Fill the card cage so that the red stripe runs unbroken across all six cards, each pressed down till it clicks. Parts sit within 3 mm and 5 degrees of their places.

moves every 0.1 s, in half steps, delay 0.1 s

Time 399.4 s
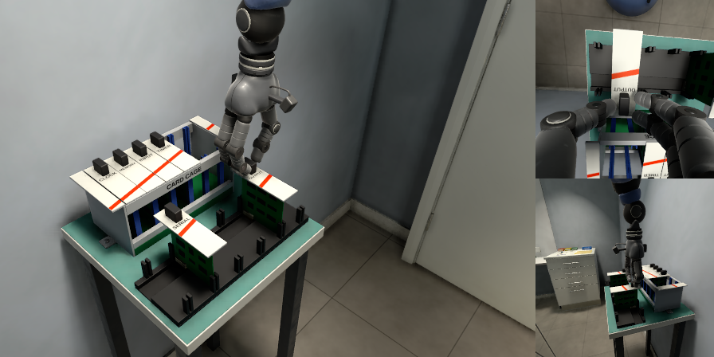C538 R497627426495600495434494425024t500476676i515523678m485522678e594500469

Rt500504500i500495500m500495500
Rt500504500i500495500m500495500
Rt500504500i500495500m500495500
Rt500501500i500495500m500499500
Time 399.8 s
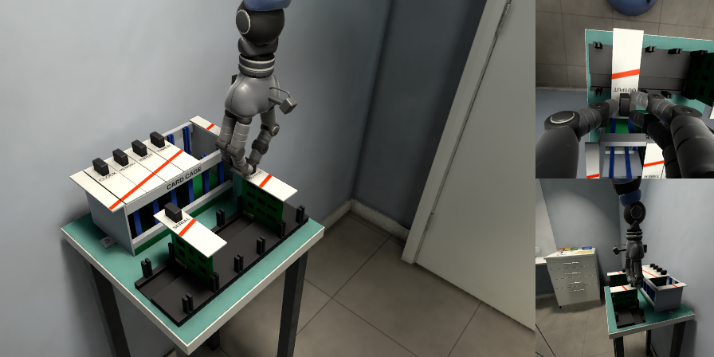C538 R497628426495600495434494425013t500481676i515517678m485516678e594500469

R500498497t500503499i500498499m500497499
Rt500511495i500493497m500491496
Rt500519492i500487495m500485494
Rt500521491i500485494m500483493
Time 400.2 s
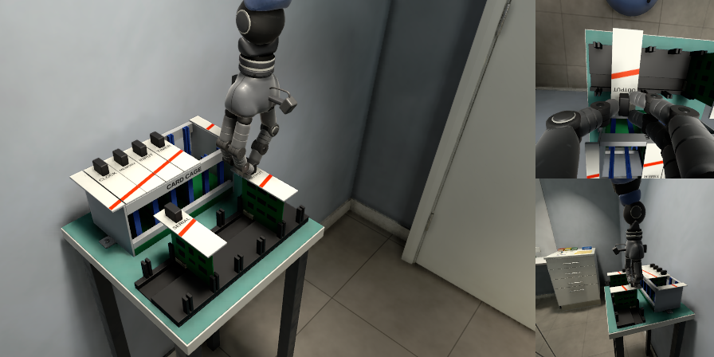C538 R497628426495600495434494425010t500482676i515515678m485515678e594500469

Rt500520491
hold
hold
R500484497
R500470497e505482493
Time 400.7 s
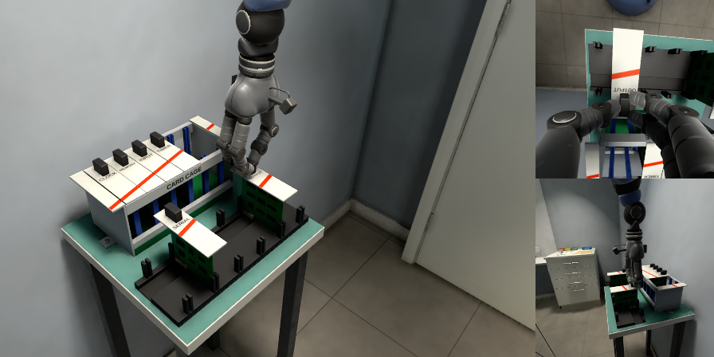C538 R497627426495600495434493425009t500483676i515515678m485515678e594500469

R500452497
R502436496
R502418496
R500404497e518456484
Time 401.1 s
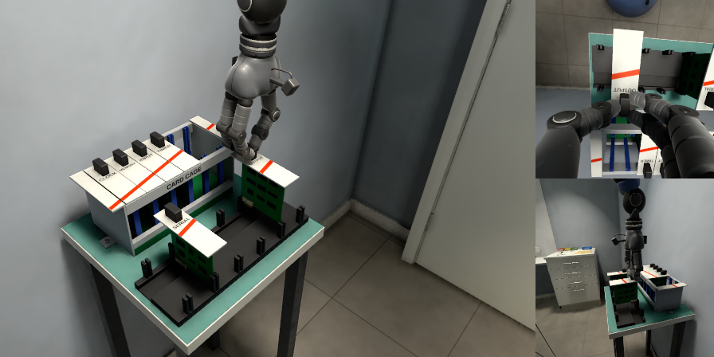C538 R497615426495600496434493425009t500483676i515515678m485515678e598493467

R494396499500500497500e514448476
R487396506e507450474
R468408518498502497500e492460473
R448422531
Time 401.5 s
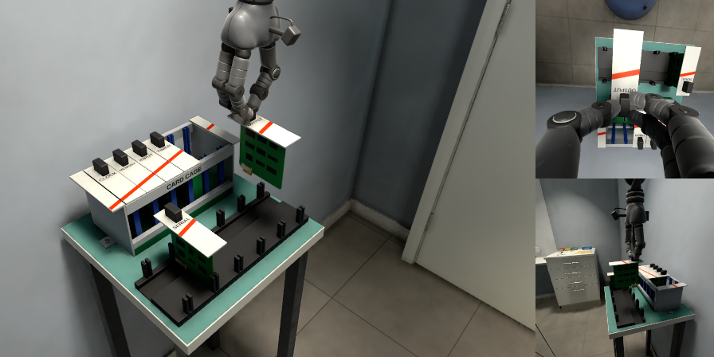C538 R494594428496600495434494425009t500483676i515515678m485515678e600481462

R431448542
R421470549500500497500
R418486551e428502467
R417494553e424506465
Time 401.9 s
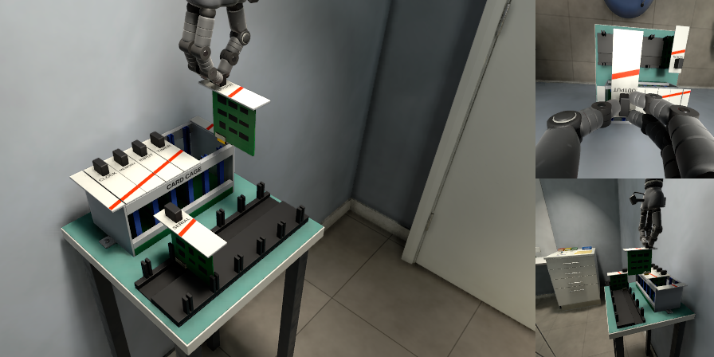C538 R477586439498600494434494426009t500483676i515515678m485515678e587479455

R417496553502502499500e422514465
R420502553e419522465
R432520543e429532474
R451538531e445540488
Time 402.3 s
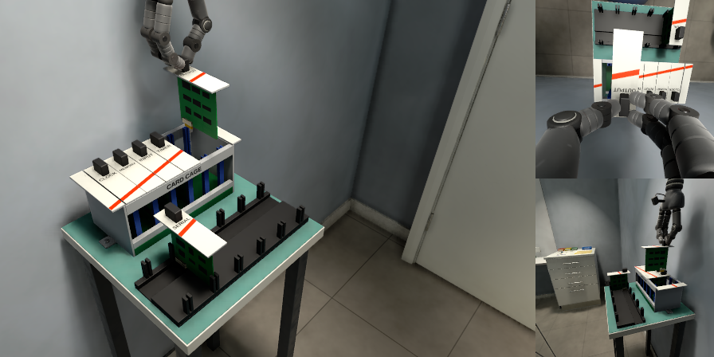C538 R460588450499600493433494426009t500483676i515515678m485515678e572483448

R474540518e466534499
R494532505e484526505
R500514497e494516505
R501502494
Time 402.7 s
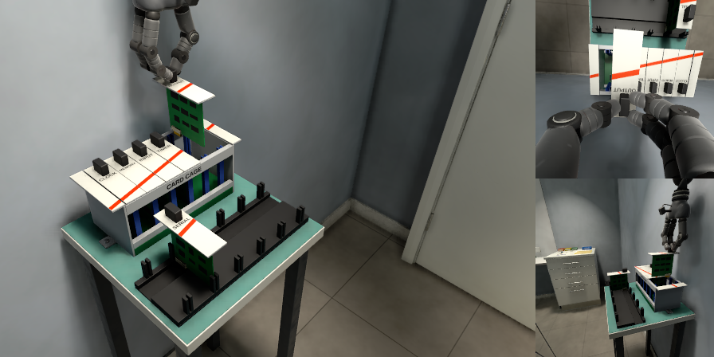C538 R457595453499600494433495426009t500483676i515515678m485515678e568487448

hold
hold
R500504497500498500500
R499510498501496502500
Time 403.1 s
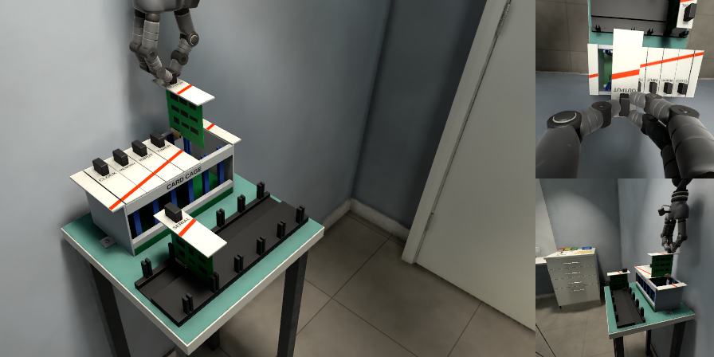C538 R457596452498600494433495426009t500483676i515515678m485515678e568488448

R500512497
R500510497i500484493
R500508497
R500506497
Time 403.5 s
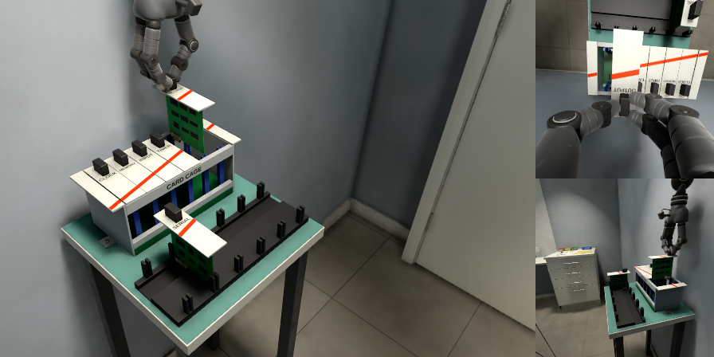C538 R456599452498600495434495425009t500483676i515515678m485515678e568489449

R502506496
R502508496
R500504497
hold
